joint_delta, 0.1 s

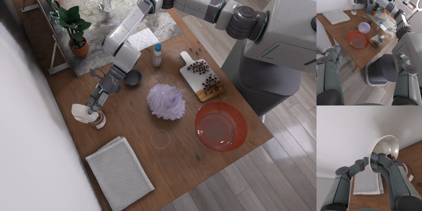R joints 112 106 -87 95 -110 29 -22, 631 -721 192, 85 -34 -39, -52 -53 -67, 0, tips 0 -7 144, 12 9 146, -12 8 146. L joints 99 40 -41 92 -53 93 -109, 518 85 401, -21 -81 -55, -95 4 30, 126, tips 0 75 145, 12 -74 147, -12 -74 147. Torso joints 100. Camera 887 -451 950, -41 -5 -91, -26 96 6

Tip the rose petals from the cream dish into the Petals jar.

R508495504488508521579500t500528481i500475486m500476486 L499500500500500500499500
